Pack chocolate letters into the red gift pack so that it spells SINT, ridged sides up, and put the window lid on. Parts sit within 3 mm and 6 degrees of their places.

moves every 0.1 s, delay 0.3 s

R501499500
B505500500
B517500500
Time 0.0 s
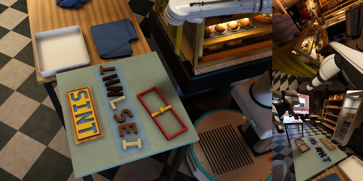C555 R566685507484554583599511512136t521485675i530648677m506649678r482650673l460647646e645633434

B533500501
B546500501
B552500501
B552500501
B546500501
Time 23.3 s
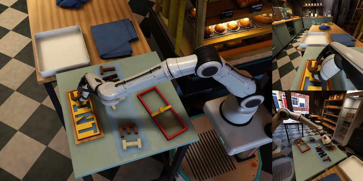C555 R435772436441581500494496600032t522530677i521602678m509564589r486560579l469560572e574682413

hold
R501497500
R501496500
R501496501500499501500
hold
R501500501500500501500
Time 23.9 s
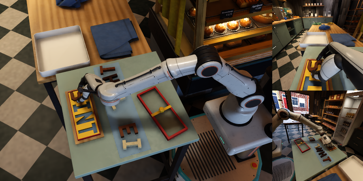C555 R435772436441581500494496600032t522530677i521602678m509564589r486560579l469560572e574682413

R501501500
R501501499
R501500499
R501500500
hold
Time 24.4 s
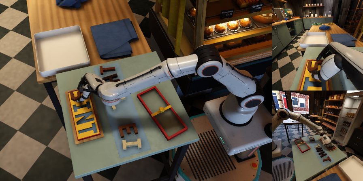C555 R435772437440580500494495600032t522530677i521602678m509564589r486560579l469560572e574681413

hold
Rt499507499i501494499
Rt499502500i500498500
Rt500499500i500501500
Rt500499500i500501500
Rt500498500i500501500
Rt500497500i500502500
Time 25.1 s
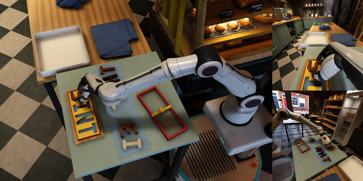C555 R435772436440580500494496600032t522530677i521603678m509564589r486560579l469560572e574682413

hold
Rt500497500
hold
Rt500498500
hold
hold
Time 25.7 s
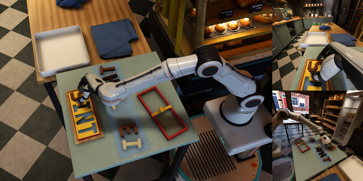C555 R435772436440580500494495600038t522526677i521606678m509564589r486560579l469560572e574682413

R505488497r501500500l499500500
R510478491
R521477480t499501500m500499506r500500504l500498505
R533485471t499502500m500499508r499498505l501499505
R538489464m500500508r499496506l501498505
R540492463m500500508r499498508l502497505
R540495463499501499500m500499507l501497505
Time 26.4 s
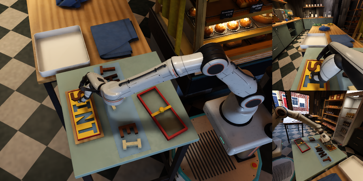C555 R440766432440580500494496600039t522525677i521606678m509564591r487560580l468559573e579677412

R540497463m500499506r500501505l501499505
R540498462r500500503
R540499462r500500503l501500502
R539500463
R539501463499500498500t500503500i500496500l500500501
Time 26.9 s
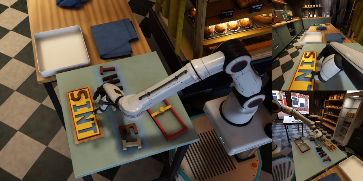C555 R461761412439580500495496600036t521527677i521606678m509562604r486557591l469555582e594667406

R540501463t500509500i500491500
R540502463499500499500t500512500i500487500
R539504464t500512500i500487500
R538505465499500499500t500505500i500493500
R532506470t500504500i500496500
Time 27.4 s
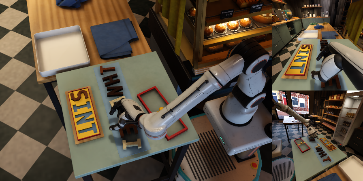C555 R482761391440580500495496600031t521530677i521602678m509562605r486557594l470555584e605662402

R527507475t500501499i500497499
R519508482t501505498i501493498m500500498r500500498l501500498
R511509490t500500499i500499500m499500500r500499500l501500500
R505506496t500503500i500498500m499500499r500500499l501500499
Rt500505500i501496499m500500496r500500496l500501497
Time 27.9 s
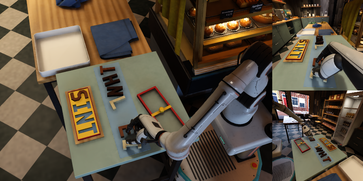C555 R501764373440580500495497600013t521541677i522590678m509562605r486557594l469555585e612661397

Rt500507499i501493498l501500496
Rt499498501i499504501m500500503r500500502l500500502
R500499501499500500500m500500503r500500503l500500503
Rm500500503r500500503l500500503
Rm500500501r500500501
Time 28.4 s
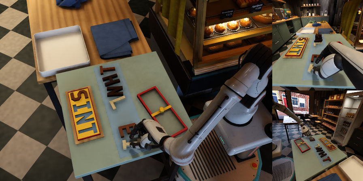C555 R504767370441580499495497600003t522548675i523582676m509562601r486557590l470556581e612661396

hold
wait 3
R502507501
R502514501
R501516501
R501513500
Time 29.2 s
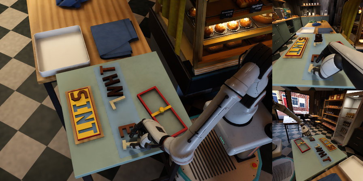C555 R504767370441580499495498600011t521543677i522589678m509562605r486557594l470556584e612661396

R501511501
R501507501
R501503501
hold
hold
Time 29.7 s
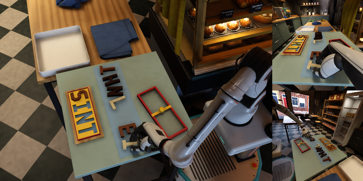C555 R504774370440580499495498600011t521543677i522589678m509562605r486557594l470556584e609663393

Rt501506500i501494500
hold
Rt500506500i500494500
Rt500505500i501494500
Rt500505500i500499500
Rt500503499i501495498
